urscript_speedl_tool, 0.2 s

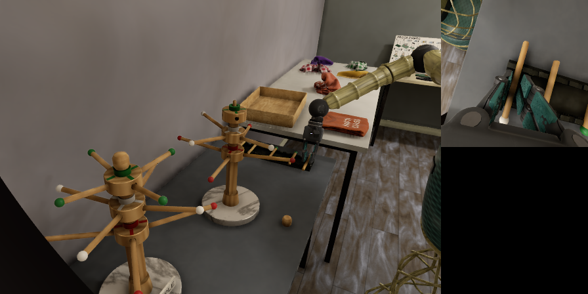R 415 719 1248, -14 95 -28, -89 1 45, 20. Camera 756, 1 47 88, 100 -2 0

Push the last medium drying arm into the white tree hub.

speedl(in_tool([-0.001, 0.000, 0.012, 0.00, 0.00, 0.00]), a=5)
rq_move(208)
